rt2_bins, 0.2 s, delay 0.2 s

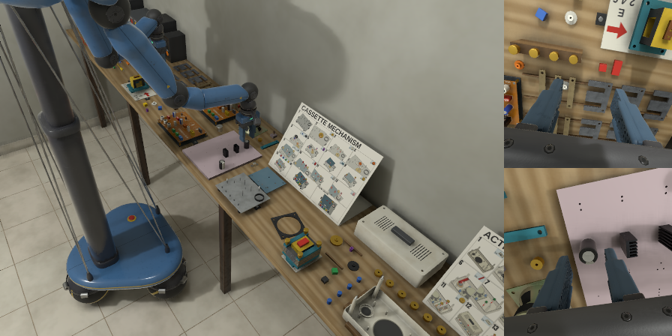R 558 -249 61, 0 0 -100, -100 -2 0, 41. L 445 370 180, 0 0 -100, 0 100 0, 60. Base. Camera -253 -1360 1068, 46 60 -65, 82 -58 4

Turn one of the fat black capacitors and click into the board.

0 128 127 124 128 128 128 143 128 128 128 128 128 128 93 128 128 128
